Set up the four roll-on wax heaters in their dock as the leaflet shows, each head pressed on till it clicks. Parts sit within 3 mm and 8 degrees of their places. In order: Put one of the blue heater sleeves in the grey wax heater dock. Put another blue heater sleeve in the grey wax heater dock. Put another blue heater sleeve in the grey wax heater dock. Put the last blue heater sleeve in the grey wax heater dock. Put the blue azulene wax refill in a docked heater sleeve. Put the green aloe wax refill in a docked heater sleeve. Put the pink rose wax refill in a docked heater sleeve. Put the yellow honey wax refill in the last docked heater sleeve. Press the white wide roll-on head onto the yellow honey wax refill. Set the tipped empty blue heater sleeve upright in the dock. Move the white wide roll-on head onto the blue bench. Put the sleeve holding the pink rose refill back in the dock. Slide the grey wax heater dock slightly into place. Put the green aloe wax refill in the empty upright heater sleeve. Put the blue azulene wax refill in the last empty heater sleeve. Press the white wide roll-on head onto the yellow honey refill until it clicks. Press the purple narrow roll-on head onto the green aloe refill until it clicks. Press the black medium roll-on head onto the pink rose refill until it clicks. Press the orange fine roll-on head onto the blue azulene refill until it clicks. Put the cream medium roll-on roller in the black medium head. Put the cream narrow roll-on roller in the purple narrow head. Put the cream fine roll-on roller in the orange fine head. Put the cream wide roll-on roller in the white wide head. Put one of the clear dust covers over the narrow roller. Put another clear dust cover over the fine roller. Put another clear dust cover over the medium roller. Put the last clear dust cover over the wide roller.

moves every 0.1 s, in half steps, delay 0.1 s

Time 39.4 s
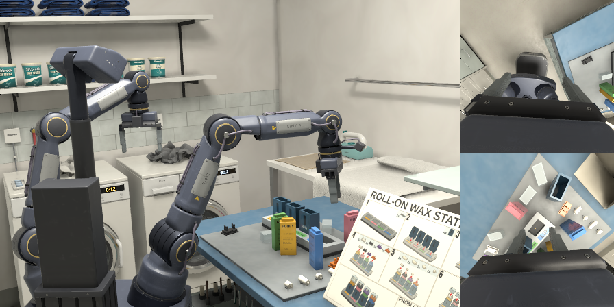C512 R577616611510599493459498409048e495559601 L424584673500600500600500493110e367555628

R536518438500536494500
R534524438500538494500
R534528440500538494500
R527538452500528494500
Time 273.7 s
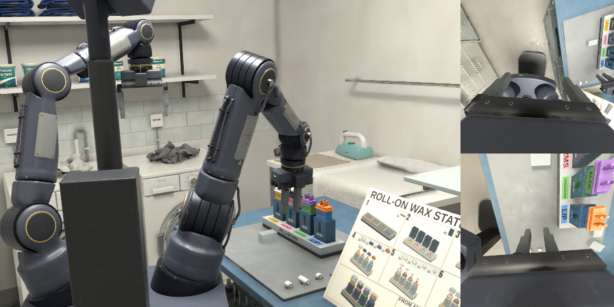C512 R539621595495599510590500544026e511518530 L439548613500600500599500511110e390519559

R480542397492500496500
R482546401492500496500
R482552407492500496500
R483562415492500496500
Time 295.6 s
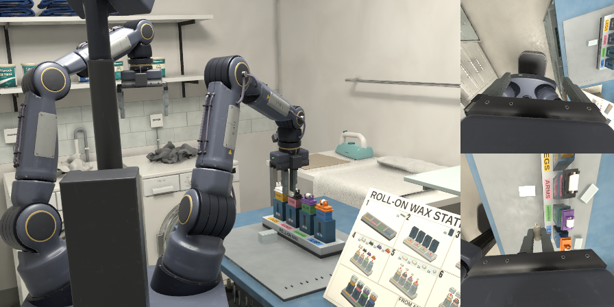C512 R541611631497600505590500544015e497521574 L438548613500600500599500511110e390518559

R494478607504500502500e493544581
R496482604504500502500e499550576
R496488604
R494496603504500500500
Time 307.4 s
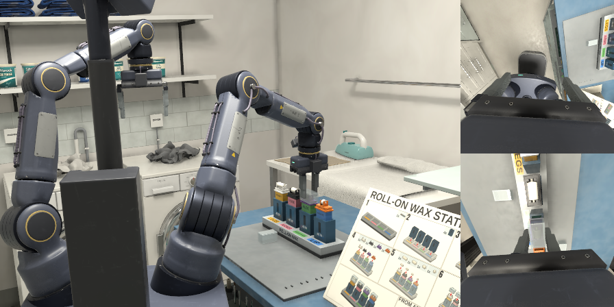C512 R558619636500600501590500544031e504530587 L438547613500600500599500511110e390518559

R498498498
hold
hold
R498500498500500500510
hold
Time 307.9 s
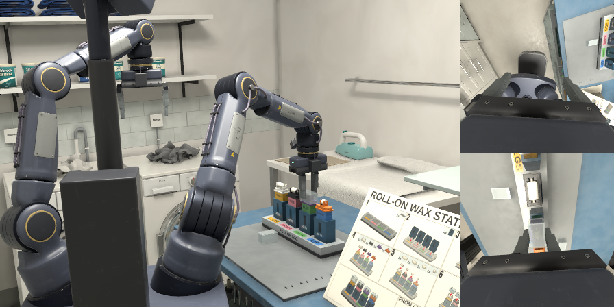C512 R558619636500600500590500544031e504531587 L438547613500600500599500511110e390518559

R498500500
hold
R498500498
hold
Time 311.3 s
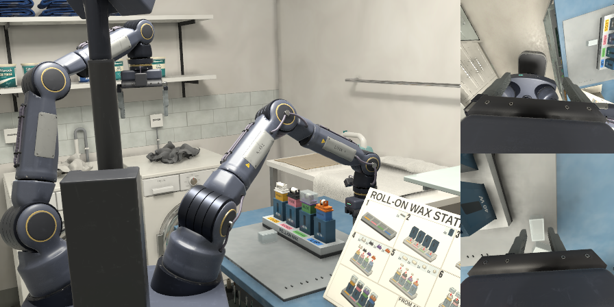C512 R596647613501600500591500541044e530551592 L438547613500600500599500511110e390519559

R500526496
R500522496500502502500
R500512498500502500484
R498506498502500500500
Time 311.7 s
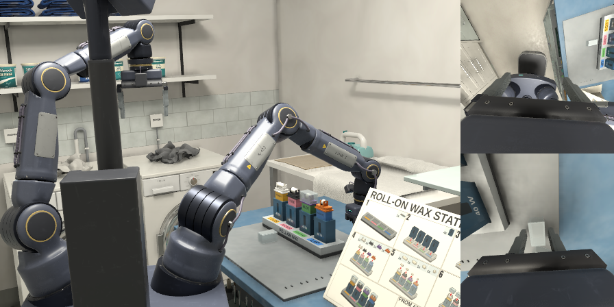C512 R596652613500600499592501540044e531554593 L439547613500600500599500511110e390519559

Re498506506
R498498498500500500500
hold
hold
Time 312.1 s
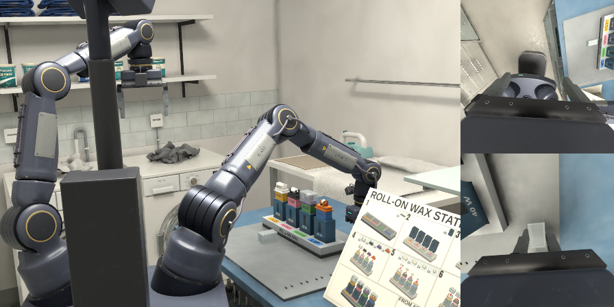C512 R596653613500600500592500540031e531554594 L438547613500600500599500511110e390519559

hold
R500498498500500500496
hold
hold
R498486496
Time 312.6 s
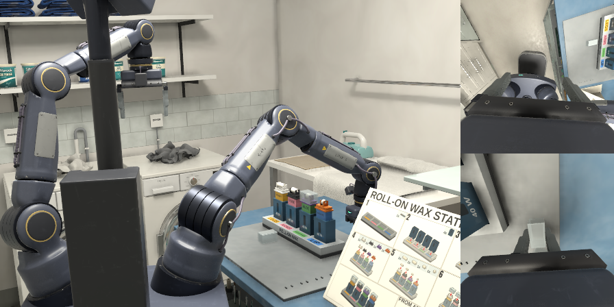C512 R596653613500600500591501540031e531555594 L438547613500600500599500511110e390519559

R498470496
R496444498502500500500
R492424498502498500500
R486404501504498502500
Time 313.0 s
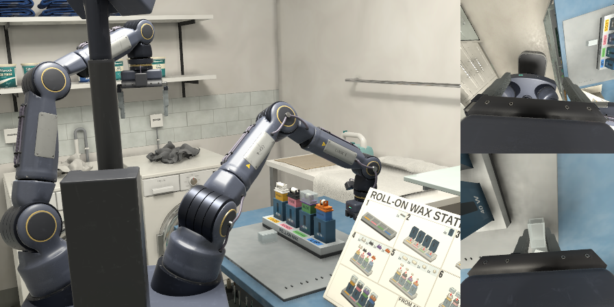C512 R596645613500600501591500540031e529548591 L439547613500600500599500511110e390519559

R480396501504498502500
R470390502504498502500
R460394504504498504500e462448468
R446404507504498504500e456450467
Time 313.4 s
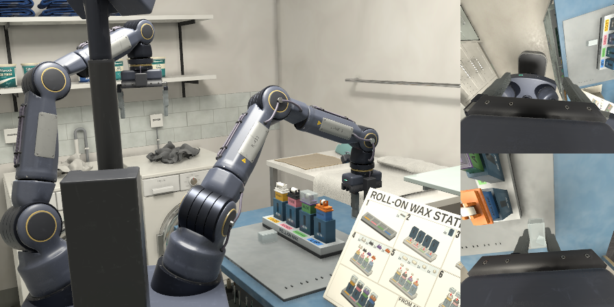C512 R592625614499600503591499542031e524539585 L438547613500600500599500511110e390519559

R432416508504498502500e453448459
R418436511504498502500e451448451
R413462511504498502500e457454452
R426496508502498502500
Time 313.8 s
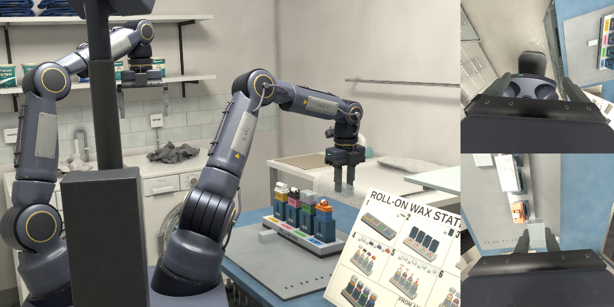C512 R576607616497600507590499543031e511525573 L438547613500600500599500511110e390519559

R446520507
R474526504
R490522499
R498512496
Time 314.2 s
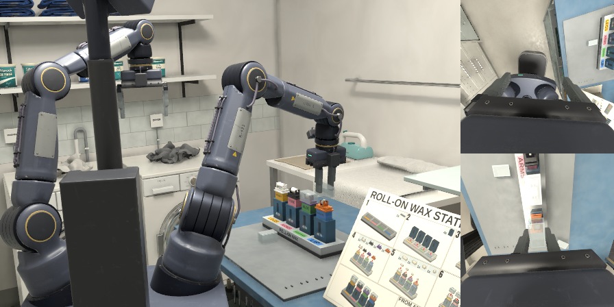C512 R567611618497600507590500544031e509523571 L439548613500600500599500511110e390518559

R498502498
hold
hold
hold
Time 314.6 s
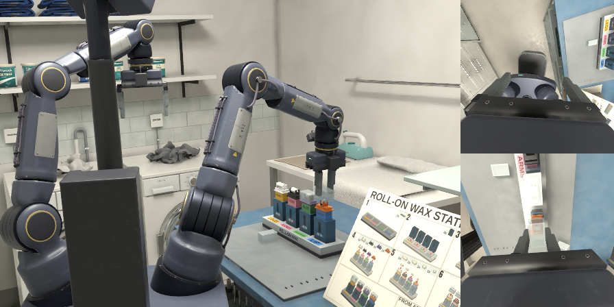C512 R567612618496600507590500544031e509523571 L438547613500600500599500511110e390518559

R498504498
R498512498
R498516498
R498516498
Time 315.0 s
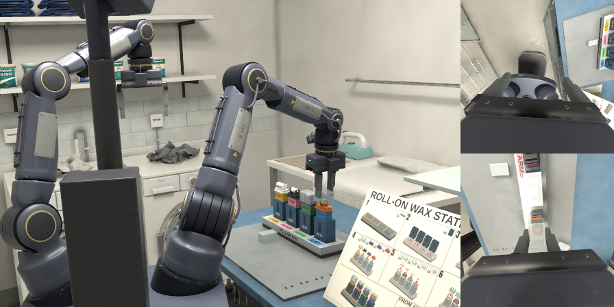C512 R567614618496600507590500544031e509524572 L438547613500600500599500511110e390518559

R498514498502498500500
R498510498
R498506498
R498504498
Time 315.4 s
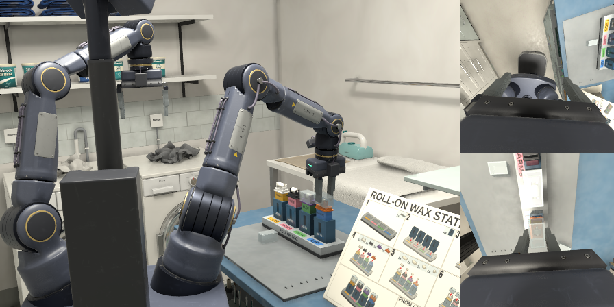C512 R567617618496600508589500545031e510525573 L438547613500600500599500511110e390518559

R498502498
R496500500
R496500502
hold
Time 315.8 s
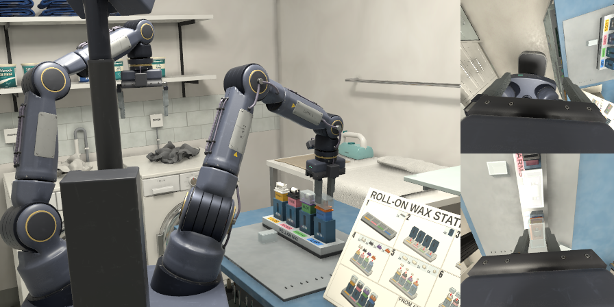C512 R566618618496600508590500545031e510525574 L438547613500600500599500511110e390518559

R498502500496500498500
R498502498492500496500
R498502498490500495500
R498502498492500494500
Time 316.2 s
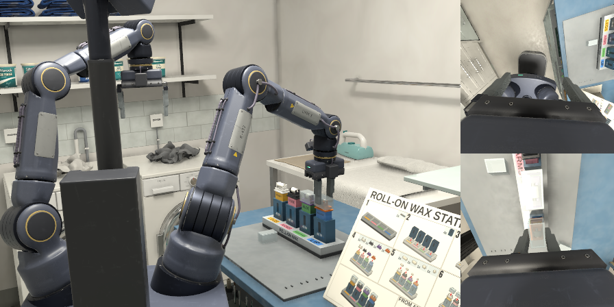C512 R566618619498600504590500545031e510525576 L438547613500600500599500511110e390518559

R498500496494500496500
hold
hold
R500500498500500500510
R500502498
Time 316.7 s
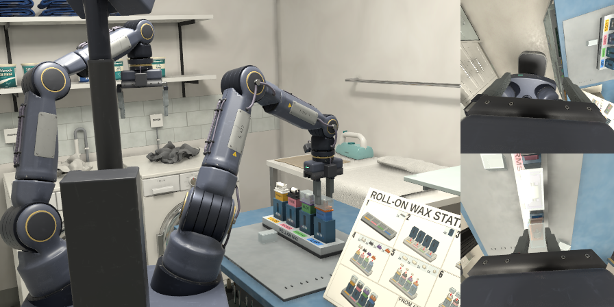C512 R566619619500600500590500545031e508526578 L438547613500600500599500511110e390518559

hold
hold
hold
hold
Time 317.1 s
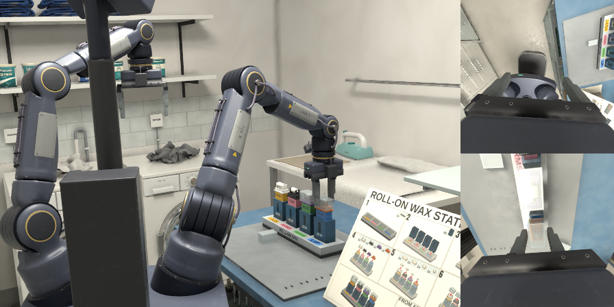C512 R567619619500600500590500545041e509526578 L438547613500600500599500511110e390518559

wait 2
R498486496
R498470496502500500503
R500444496502498500500
R506426494500494500500
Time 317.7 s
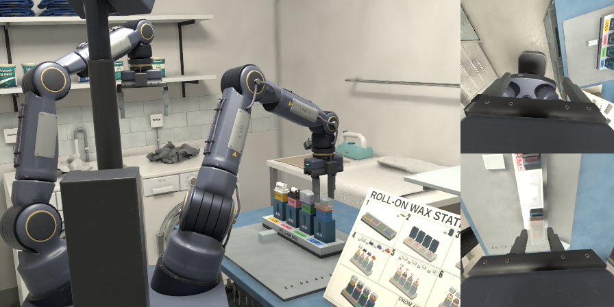C512 R567615618500600500590500545041e508525576 L438547613500600500599500511110e390518559

R519418487500482500500e501492480
R535422478500470500500
R554444467500464500500
R568474458500464500500
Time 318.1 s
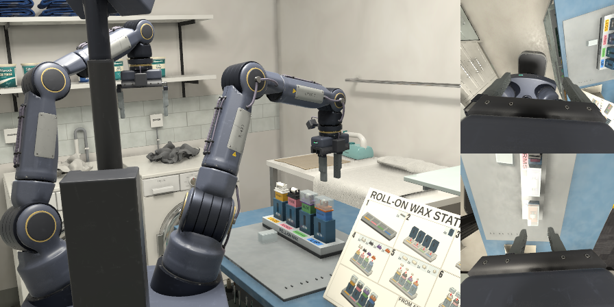C512 R573599615500600501581499559044e509523571 L438547613500600500599500511110e390519559

R575506455500464500500
R576528457500462500500
R568548462500462500500
R560560464500462498500
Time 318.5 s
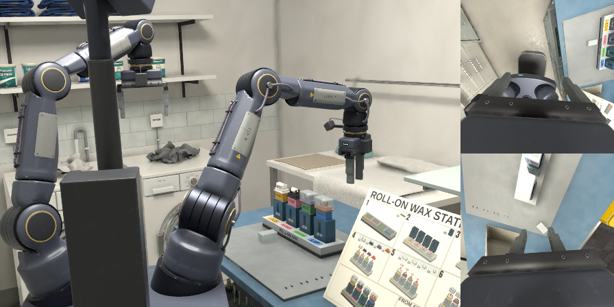C512 R589602607500600500562500579044e517528573 L439547613500600500599500511110e390519559

R550568469500462498500
R544576471500462498500
R537582478500462500500
R529586482500462500500e537542518
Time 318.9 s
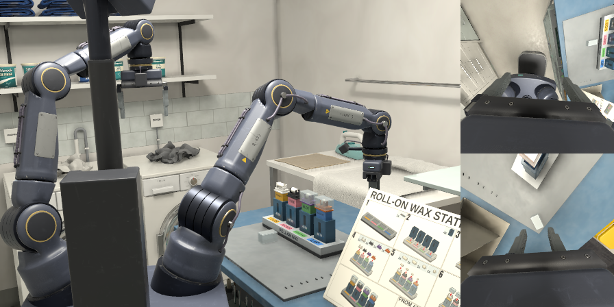C512 R600618601500600500537500593044e527536577 L438547613500600500599500511110e390519559

R521588485500464498500e533540518
R515586489502466498500e531538514
R508576494502474500500
R504568494500484500500
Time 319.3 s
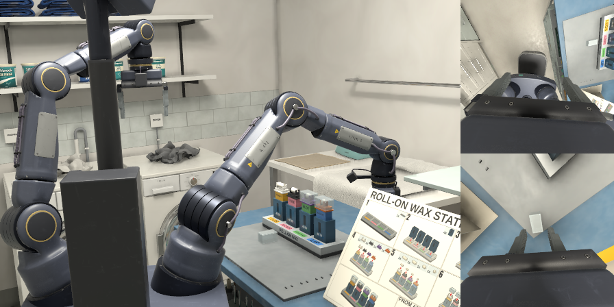C512 R605637598500600500512500599044e535544580 L438547613500600500599500511110e390518559

R500546496
R498526498
R498510498
hold
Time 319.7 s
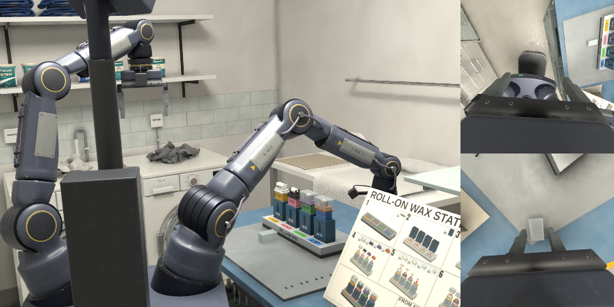C512 R605646598500600500507500600044e538549582 L438547613500600500599500511110e390518559

hold
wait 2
R498502498
R498510498
R498522498500498500500
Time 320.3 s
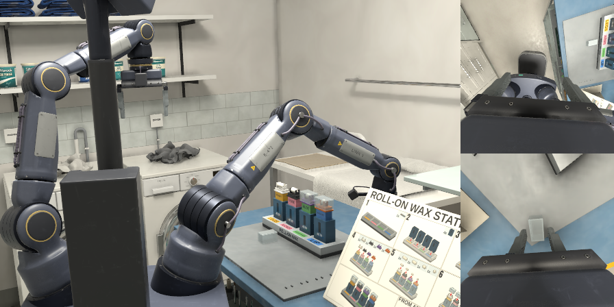C512 R605648598500600500507500600044e539550582 L438547613500600500599500511110e390518559

R500526498
R500522496
R500512496502500498484
R498506498
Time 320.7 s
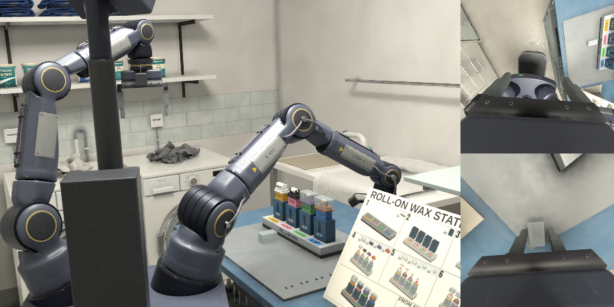C512 R605653598500600500507500600044e540552583 L439547613500600500599500511110e390518559

hold
R498500498
hold
hold
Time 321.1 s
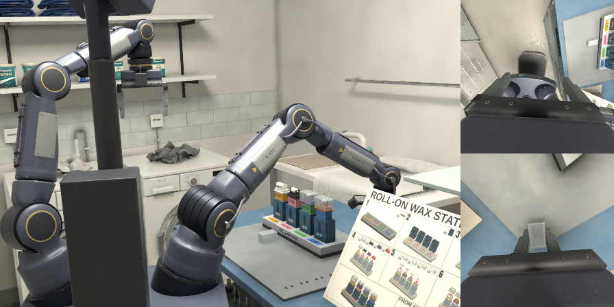C512 R605653598500600500507500600031e540552583 L438547613500600500599500511110e390518559

hold
R498498498500500500496
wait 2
R498488498
R498472498
R496448500500504500500
R492428504500508500500
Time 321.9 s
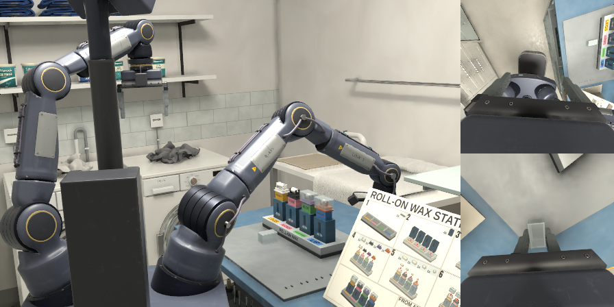C512 R605648598500600500508500600031e539550582 L439547613500600500599500511110e390518559

R481412515500518502500e468464498
R469404526502528502500e460460500
R458410537502532504500
R450414543502534504500
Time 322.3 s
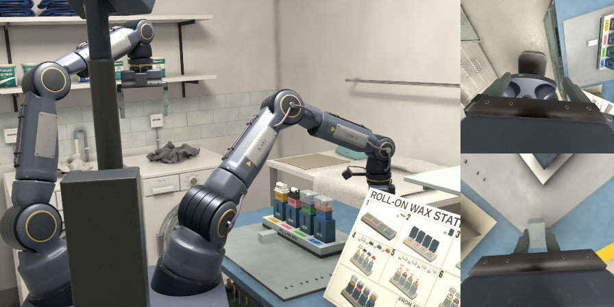C512 R599629604499600501526499597031e530540580 L438547613500600500599500511110e390519559

R445422549500534504500
R441432554500532504500
R437436560502534502500
R434444562502534502500
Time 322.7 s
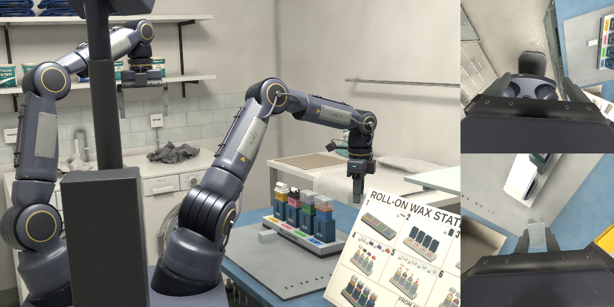C512 R589615614498600502546499589031e523535580 L438547613500600500599500511110e390519559

R430450564502534504500
R428454566502534504500
R428462568502534502500e459492516
R426468571502534502500e459496522
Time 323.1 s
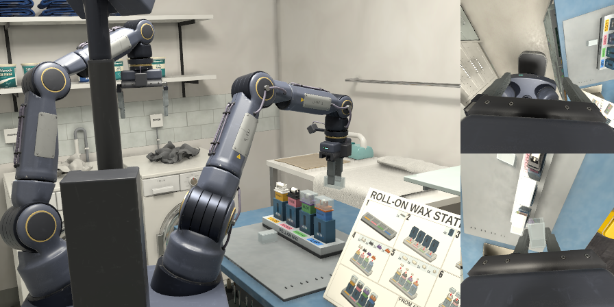C512 R574604628497600505567499574031e515530580 L438547613500600500599500511110e390519559

R424478573502534504500e463500524
R424488571502534504500
R426504569502532502500
R435518560502526502500
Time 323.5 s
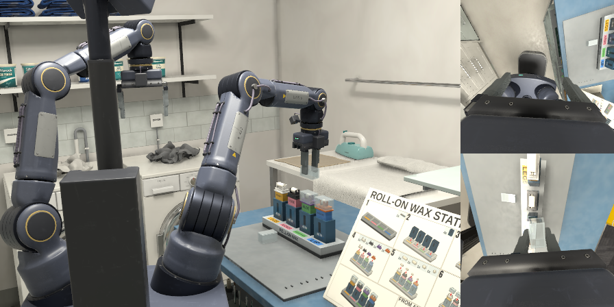C512 R556601646497600507585499552031e504530586 L438547613500600500599500511110e390518559

R452534543502518502500
R471544526502510502500
R486538509
R496524500500502500500
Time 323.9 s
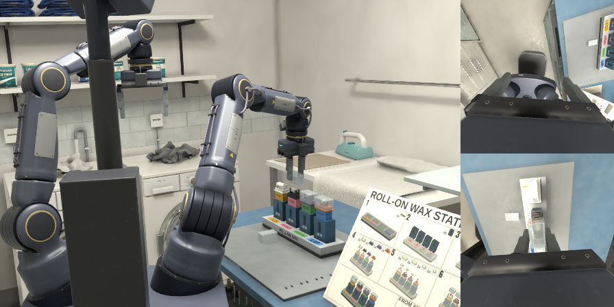C512 R549610653496600508590500544031e501532590 L439547613500600500599500511110e390518559

hold
hold
R498498496
hold
hold
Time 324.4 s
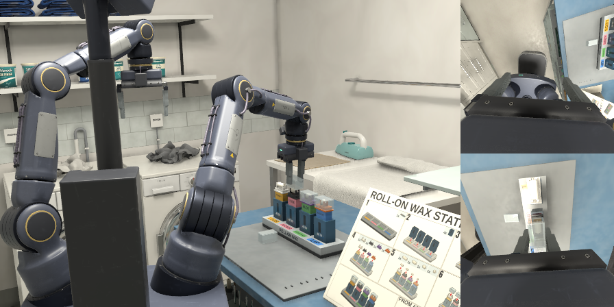C512 R549612653496600508590500544031e501533591 L438547613500600500599500511110e390518559

hold
R498504498
R500512498
R500516498
R498516496
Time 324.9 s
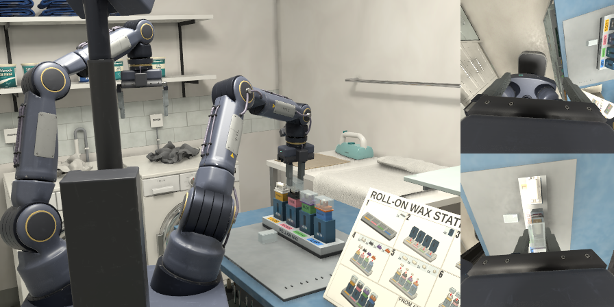C512 R549614653496600508590500544031e502533592 L438547613500600500599500511110e390518559

R498514496
R498510498
R498508498
R498504498
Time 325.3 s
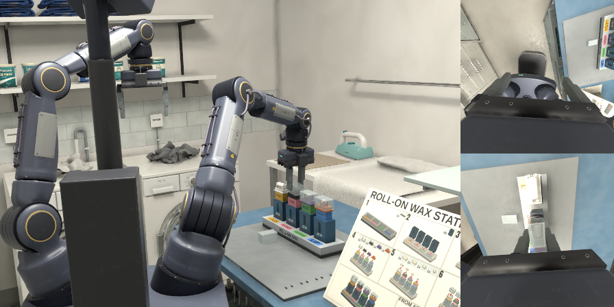C512 R549617653496600508590500544031e502534592 L438547613500600500599500511110e390518559

R498502498e494506508
R498500500
R496500500
R496500500
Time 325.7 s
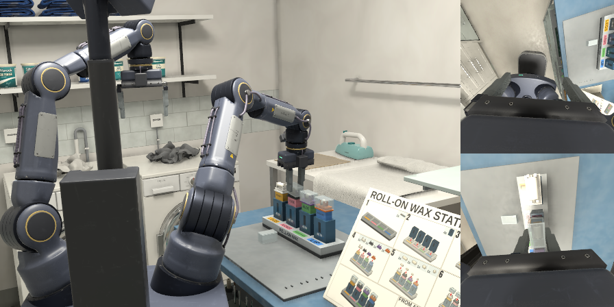C512 R549618653496600508590500544031e501535593 L438547613500600500599500511110e390519559

R496502500496500496500
R498502498492500494500
R498502498490500495500
R498500498490500497500
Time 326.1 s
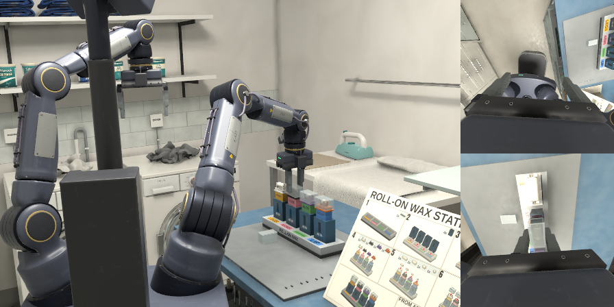C512 R549619654499600503590500544031e500536596 L438547613500600500599500511110e390519559

R498500496
R500498496498500498500
hold
R498498498
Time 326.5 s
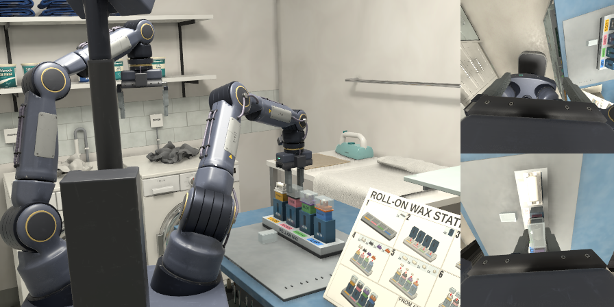C512 R549619653500600500590500544031e499538597 L438547613500600500599500511110e390519559

R498498498500500500510
R498500500
hold
R498500498
hold
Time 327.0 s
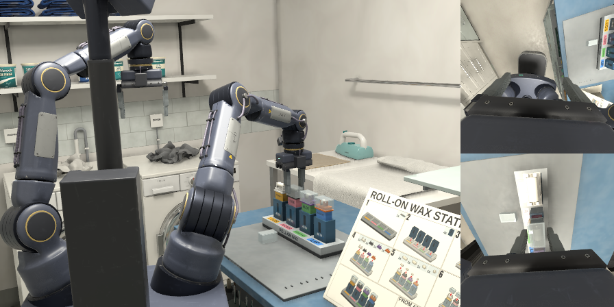C512 R549619654500600499590500544041e499538597 L438547613500600500599500511110e390519559

hold
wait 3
R498484498
R498470498502500500503
R496450496502504500500
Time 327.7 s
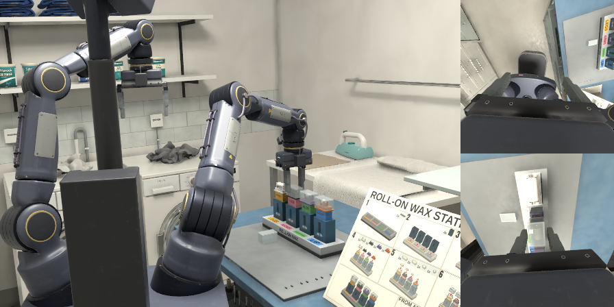C512 R549617654500600499590500544041e499538597 L438547613500600500599500511110e390519559

R494434494500512500500
R485436491500524500500
R477452489500534500500
R467474486500538500500
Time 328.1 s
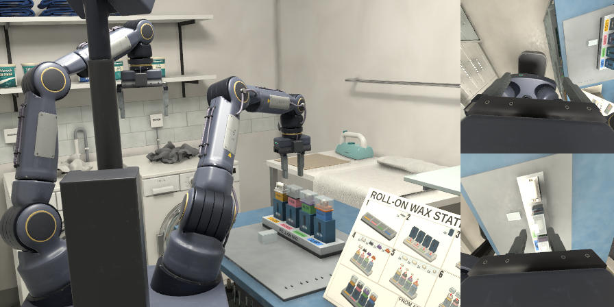C512 R546605652500600500596500529044e497533592 L438547613500600500599500511110e390519559

R461490482500538500500e465484488
R461504478500538500500
R461516480500540500500
R465524482500540500500
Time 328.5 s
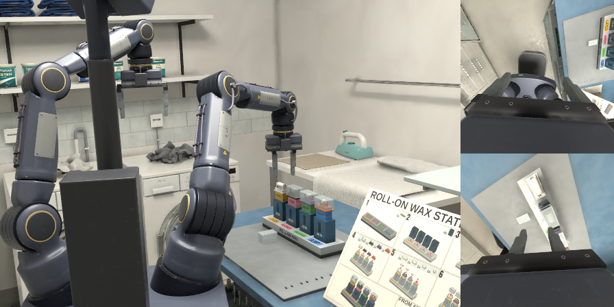C512 R539605649500600500600500500044e490529589 L438547613500600500599500511110e390519559

R467528484500538500500
R471532486500538500500
R473534488500538500500
R475536487500540500500
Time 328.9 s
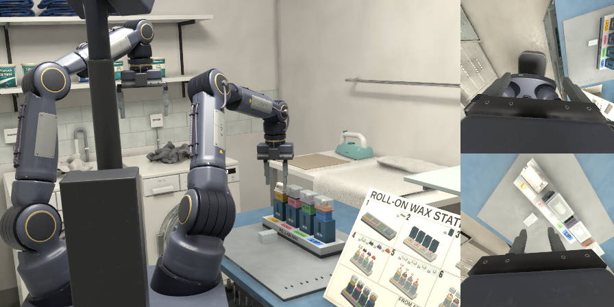C512 R533611646500600500597500474044e486528588 L438547613500600500599500511110e390519559

R477538489500540500500e473512516
R479538491500538500500e473514520
R481538491500536500500e477514517
R483540491500538500500e479516517
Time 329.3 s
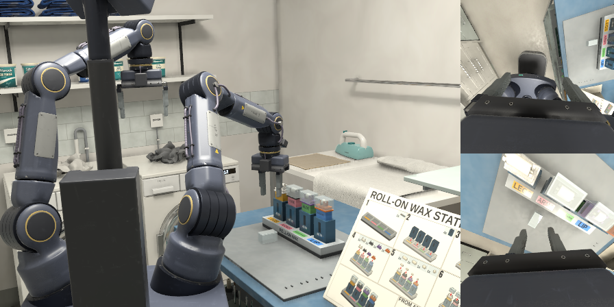C512 R529620645500600500585500447044e480530591 L438547613500600500599500511110e390519559

R486542493500540500500e481518519
R488542495502540500500e483520521
R490540493500536500500e483520521
R494532494500528500500e487518519
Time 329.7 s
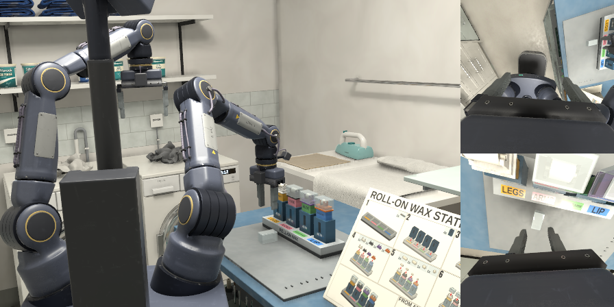C512 R526630644500600500566500425044e476534595 L438547613500600500599500511110e390519559

R496524496500524500500
R496520496500520500500
R496522496502520500500
R496536496502522500500
